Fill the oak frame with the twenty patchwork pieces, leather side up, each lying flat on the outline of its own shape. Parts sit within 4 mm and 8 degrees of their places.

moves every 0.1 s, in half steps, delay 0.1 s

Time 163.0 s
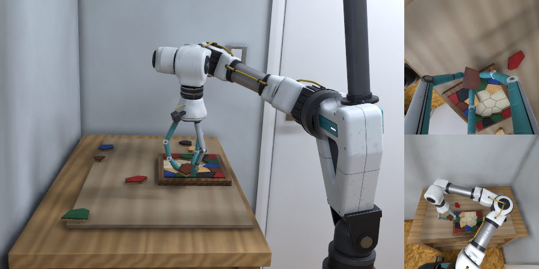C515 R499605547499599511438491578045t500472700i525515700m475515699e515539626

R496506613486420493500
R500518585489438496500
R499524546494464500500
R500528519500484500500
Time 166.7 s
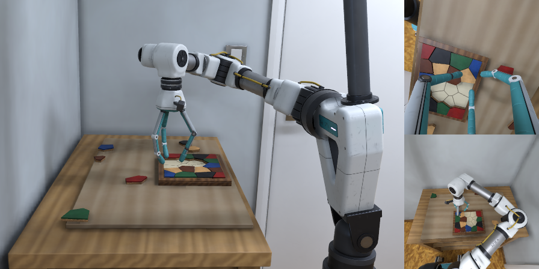C515 R483605562501600500400501508053t500467699i529516699m472516699e525548640

R398518441499456502500
R422534456501466503500
R456542474501480503500e478512473
R481536487499490504500e494510494
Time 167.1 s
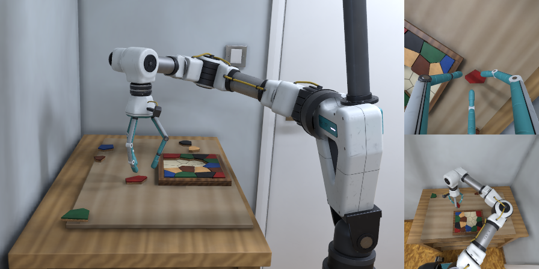C515 R465610552501600500402501482053t500467699i529516699m472517699e512548626

R497520497e499510502
R503508499
hold
hold
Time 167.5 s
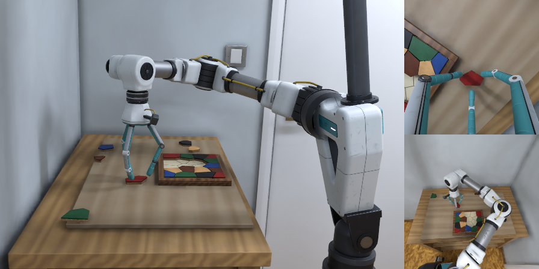C515 R463614551500600500402500479053t500467699i529516699m472517699e511550625

hold
hold
R504510499
R504520501
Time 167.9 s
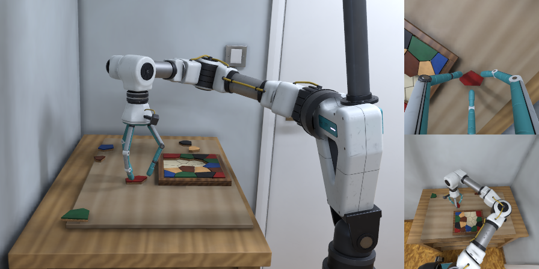C515 R463614551500600499402500480053t500467699i529516699m472517699e511550626

R504522501
R503516499
hold
hold
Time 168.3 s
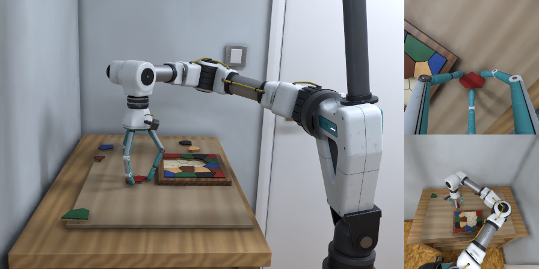C515 R463618551500600500402500480053t500467699i529516699m472517699e512551626

hold
Rt500502500i498500500m502499500
Rt500504500i496498500m504497500
Rt500504500
Rt500504500i497498500m504498500
Rt500504500i497498500m504498500
